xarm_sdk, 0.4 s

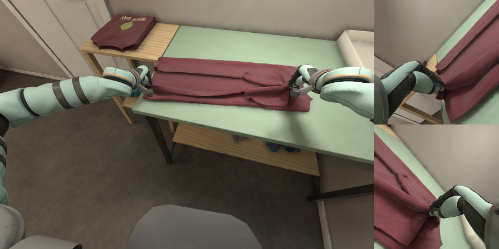R 639 -285 84, 33 0 -94, 94 0 33, 0, tips 12 33 106, 19 42 105, 3 43 105. L 614 247 58, 33 0 -94, -94 0 -33, 0, tips 12 -34 105, 18 -40 105, 4 -41 105. Base. Camera 182 12 476, 52 11 -85, 15 -99 -3
right.set_servo_cartesian([638.9, -285.0, 84.2, 160.5, 0.3, 90.2])
right.set_gripper_position(0)
right.move_thumb(11.6, 33.0, 105.6)
right.move_index(18.5, 41.6, 105.4)
right.move_middle(2.9, 42.7, 105.4)
left.set_servo_cartesian([614.1, 247.4, 57.9, -160.5, 0.0, -89.9])
left.set_gripper_position(0)
left.move_thumb(12.4, -33.7, 105.3)
left.move_index(18.2, -39.8, 104.8)
left.move_middle(3.8, -41.1, 104.9)
base.move(0.0, 0.0, 0.0)

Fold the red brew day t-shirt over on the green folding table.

right.set_servo_cartesian([656.0, -284.9, 67.3, 158.5, 0.2, 90.3])
right.move_thumb(17.4, 69.3, 85.8)
right.move_index(14.3, 19.1, 92.4)
right.move_middle(4.3, 31.8, 99.0)
left.set_servo_cartesian([624.2, 247.8, 47.5, -158.3, 0.0, -89.7])
left.move_thumb(17.2, -68.4, 85.6)
left.move_index(14.2, -17.9, 91.3)
left.move_middle(4.2, -30.4, 98.3)
base.move(-0.2, 0.0, 0.0)
